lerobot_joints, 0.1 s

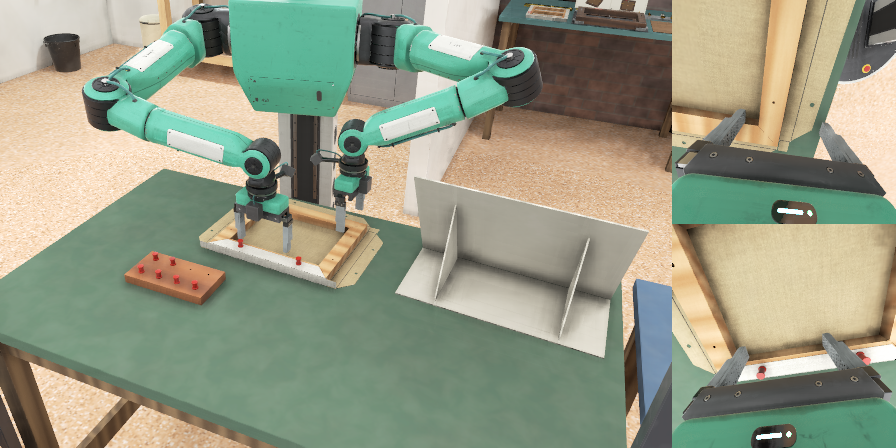R joints 80 18 -98 98 -102 80 -81, 526 6 33, 0 0 -100, 30 96 0, 110. L joints 97 46 -125 134 -110 65 -16, 384 192 32, 2 0 -100, -96 29 -2, 110. Torso joints 640. Base. Camera 1605 290 784, -84 -9 -54, -13 99 3
{"right_j1.pos": 80.0, "right_j2.pos": 17.6, "right_j3.pos": -98.3, "right_j4.pos": 97.8, "right_j5.pos": -101.7, "right_j6.pos": 80.3, "right_j7.pos": -80.8, "right_grip.pos": 100, "left_j1.pos": 97.0, "left_j2.pos": 45.6, "left_j3.pos": -125.3, "left_j4.pos": 133.7, "left_j5.pos": -110.1, "left_j6.pos": 65.1, "left_j7.pos": -15.7, "left_grip.pos": 100, "t1.pos": 639.8, "forward.pos": 0.0, "left.pos": 0.0, "turn_left.pos": 0.0}

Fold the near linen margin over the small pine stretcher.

{"right_j1.pos": 78.7, "right_j2.pos": 17.3, "right_j3.pos": -99.1, "right_j4.pos": 96.9, "right_j5.pos": -103.1, "right_j6.pos": 79.1, "right_j7.pos": -81.0, "right_grip.pos": 100, "left_j1.pos": 95.6, "left_j2.pos": 44.9, "left_j3.pos": -126.7, "left_j4.pos": 132.9, "left_j5.pos": -112.7, "left_j6.pos": 63.7, "left_j7.pos": -14.7, "left_grip.pos": 100, "t1.pos": 639.5, "forward.pos": 0.1, "left.pos": 0.1, "turn_left.pos": 0.0}
